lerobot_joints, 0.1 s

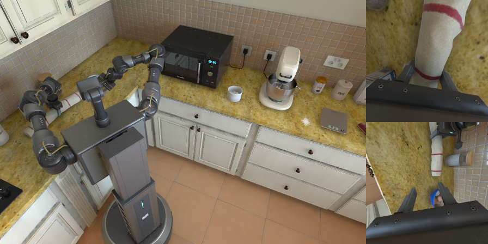R joints 122 49 -108 131 -52 -15 -131, 540 -195 399, 60 37 -71, 60 37 71, 55. L joints 103 -5 -126 52 -65 16 -98, 706 94 244, 27 11 -96, -89 -35 -29, 58. Torso joints 711. Base. Camera -767 249 1398, 50 -48 -72, -67 -74 2
{"right_j1.pos": 122.2, "right_j2.pos": 48.7, "right_j3.pos": -108.3, "right_j4.pos": 130.6, "right_j5.pos": -52.1, "right_j6.pos": -14.7, "right_j7.pos": -130.5, "right_grip.pos": 50, "left_j1.pos": 103.5, "left_j2.pos": -5.1, "left_j3.pos": -125.7, "left_j4.pos": 52.2, "left_j5.pos": -65.0, "left_j6.pos": 16.0, "left_j7.pos": -97.7, "left_grip.pos": 53, "t1.pos": 711.3, "forward.pos": 0.0, "left.pos": 0.0, "turn_left.pos": 0.0}

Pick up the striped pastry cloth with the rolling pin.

{"right_j1.pos": 122.3, "right_j2.pos": 48.8, "right_j3.pos": -108.3, "right_j4.pos": 130.7, "right_j5.pos": -52.1, "right_j6.pos": -14.7, "right_j7.pos": -130.4, "right_grip.pos": 50, "left_j1.pos": 104.3, "left_j2.pos": -4.9, "left_j3.pos": -125.4, "left_j4.pos": 52.8, "left_j5.pos": -65.5, "left_j6.pos": 16.2, "left_j7.pos": -97.6, "left_grip.pos": 44, "t1.pos": 711.4, "forward.pos": -0.1, "left.pos": 0.0, "turn_left.pos": 0.0}
